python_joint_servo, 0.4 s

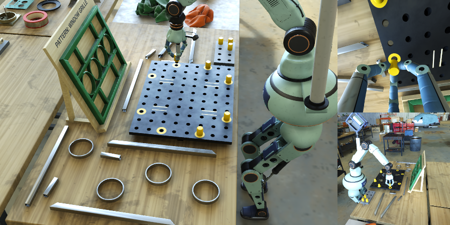R joints 11 29 100 2 44 -59, 483 -101 94, -1 -1 -100, 68 73 -1, 18, tips 0 -17 145, 15 9 145, -14 8 145. Torso joints 271. Base. Camera 292 1416 1098, 11 -74 -67, -99 -14 -1
arm.servo_j([0.197, 0.511, 1.738, 0.029, 0.761, -1.037])
arm.gripper.move(0.018)
arm.move_thumb(0.000, -0.017, 0.145)
arm.move_index(0.015, 0.009, 0.145)
arm.move_middle(-0.014, 0.008, 0.145)
torso.move(0.271)
base.move(0.000, 0.000, 0.000)

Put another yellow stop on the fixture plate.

arm.servo_j([0.197, 0.518, 1.742, 0.036, 0.745, -1.044])
arm.gripper.move(0.024)
arm.move_thumb(0.000, 0.012, 0.126)
arm.move_index(-0.021, -0.012, 0.113)
arm.move_middle(0.021, -0.013, 0.114)
